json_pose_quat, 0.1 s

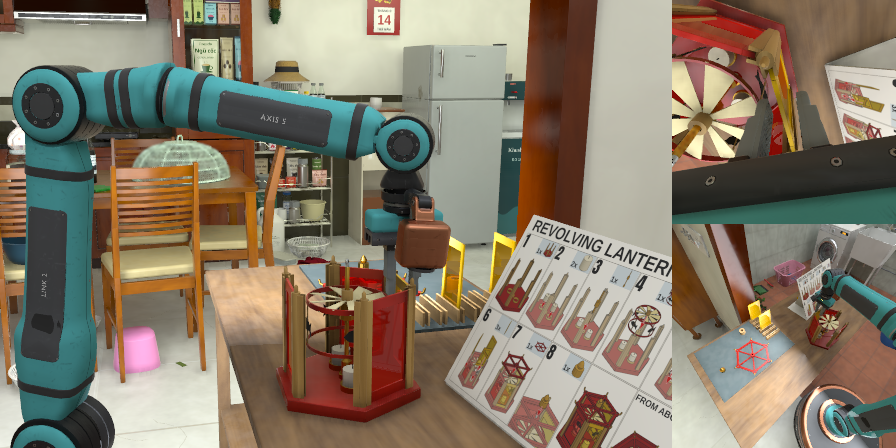R 579 -290 159, 0 0 -100, 99 -12 0, 26. Camera 124 -1265 491, 33 92 -21, 94 -33 1
{"arm": {"position": [0.579, -0.290, 0.159], "rotation": [0.001, -0.750, -0.662, -0.001], "gripper": 0.026}}

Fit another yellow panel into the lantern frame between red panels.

{"arm": {"position": [0.579, -0.290, 0.169], "rotation": [0.000, -0.750, -0.661, -0.002]}}
